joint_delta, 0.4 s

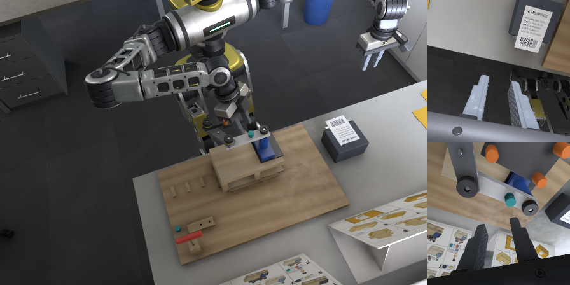R joints 116 42 -102 119 -84 72 -133, 418 -99 300, 28 18 -94, -50 86 1, 32. L joints 105 67 -91 97 98 -102 20, 431 365 301, 0 -1 -100, -18 -98 1, 28. Torso joints 439. Base. Camera 914 -377 1109, -51 18 -84, 48 87 -10

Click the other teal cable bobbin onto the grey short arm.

R483557413479437530731500 L499500499501499502500500 T501 B500500500
